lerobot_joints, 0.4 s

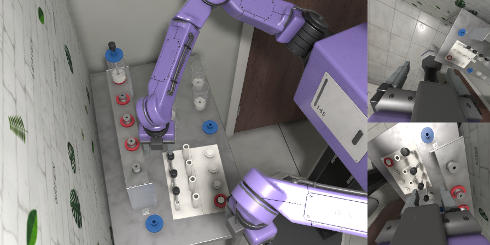R joints 123 36 41 95 -42 -76 -2, 532 -225 975, -1 -2 -100, 90 -43 -1, 54. L joints 147 26 46 93 -12 -97 72, 494 143 1184, 0 0 -100, 0 -100 0, 94. Torso joints 793. Base. Camera 719 317 2020, -24 -48 -85, -90 44 0
{"right_j1.pos": 123.0, "right_j2.pos": 36.0, "right_j3.pos": 41.2, "right_j4.pos": 95.1, "right_j5.pos": -42.2, "right_j6.pos": -75.6, "right_j7.pos": -1.9, "right_grip.pos": 57, "left_j1.pos": 146.8, "left_j2.pos": 26.2, "left_j3.pos": 45.9, "left_j4.pos": 93.2, "left_j5.pos": -11.6, "left_j6.pos": -97.1, "left_j7.pos": 72.1, "left_grip.pos": 100, "t1.pos": 793.4, "forward.pos": 0.0, "left.pos": 0.0, "turn_left.pos": 0.0}

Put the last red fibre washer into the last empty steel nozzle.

{"right_j1.pos": 122.5, "right_j2.pos": 29.1, "right_j3.pos": 41.2, "right_j4.pos": 108.8, "right_j5.pos": -50.5, "right_j6.pos": -64.2, "right_j7.pos": 13.1, "right_grip.pos": 57, "left_j1.pos": 146.9, "left_j2.pos": 26.3, "left_j3.pos": 45.9, "left_j4.pos": 93.3, "left_j5.pos": -11.6, "left_j6.pos": -97.1, "left_j7.pos": 72.1, "left_grip.pos": 100, "t1.pos": 793.3, "forward.pos": 0.2, "left.pos": 0.0, "turn_left.pos": 0.0}
